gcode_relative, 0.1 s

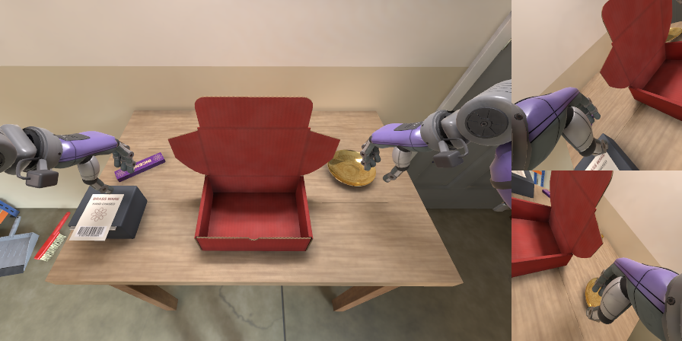R 462 -268 154, -6 -11 -99, 83 55 -11, 29, tips 15 25 124, 21 69 126, 4 69 125, -12 70 122. L 433 282 168, 0 1 -100, -94 34 0, 41, tips 14 -19 124, 21 -75 125, 4 -75 125, -12 -76 122. Base. Head 0 52. Camera 154 0 547, 62 0 -79, 0 -100 0

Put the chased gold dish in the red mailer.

T1 G91 G1 X11.4 Y6.7 Z-4.2 A-2.2 B1.4 C5.4 S29.2
T2 G91 G1 X0.0 Y0.0 Z0.0 A0.0 B0.0 C0.0 S41.5
